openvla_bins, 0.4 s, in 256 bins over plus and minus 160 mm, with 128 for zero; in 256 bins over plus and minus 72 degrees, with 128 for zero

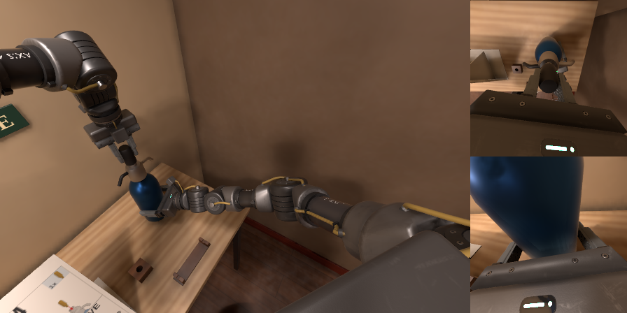R -316 165 772, -94 9 34, 18 -70 69, 96. L -312 -6 598, 0 70 71, 69 -52 51, 31. Base. Camera 741, 0 -70 -71

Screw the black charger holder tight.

128 128 128 128 128 128 198 128 128 128 128 187 188 0 128 128 128
